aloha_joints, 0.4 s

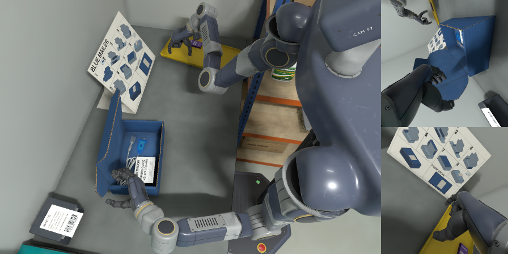R joints 24 41 54 79 2 -92 -70, 419 -546 895, -1 1 -100, 100 -6 -1, 53, tips 15 0 124, 15 93 125, 7 44 74, -10 40 66, -22 39 59. L joints 5 6 10 99 64 -66 -144, 548 153 973, 94 -9 -32, 10 100 1, 59, tips 15 -10 125, 21 -84 125, 4 -84 125, -13 -85 122, -27 -87 109. Torso joints 635. Base. Camera 302 390 1760, 3 -52 -85, -100 -8 1
[0.096, 0.109, 0.173, 1.736, 1.125, -1.158, -2.512, 0.62, 0.015, -0.010, 0.125, 0.021, -0.084, 0.125, 0.004, -0.084, 0.125, -0.013, -0.085, 0.122, -0.027, -0.087, 0.109, 0.415, 0.712, 0.949, 1.375, 0.043, -1.611, -1.226, 0.56, 0.015, 0.000, 0.124, 0.015, 0.093, 0.125, 0.007, 0.044, 0.074, -0.010, 0.040, 0.066, -0.022, 0.039, 0.059, 0.635, 0.000, 0.000, 0.000]

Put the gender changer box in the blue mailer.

[0.096, 0.109, 0.173, 1.737, 1.124, -1.158, -2.511, 0.62, 0.015, -0.010, 0.125, 0.021, -0.084, 0.125, 0.004, -0.084, 0.125, -0.012, -0.085, 0.121, -0.027, -0.087, 0.109, 0.701, 0.774, 0.926, 1.216, 0.046, -1.638, -1.407, 0.55, 0.015, 0.000, 0.124, 0.015, 0.094, 0.125, 0.007, 0.044, 0.073, -0.010, 0.040, 0.066, -0.021, 0.040, 0.059, 0.635, 0.000, 0.000, 0.000]
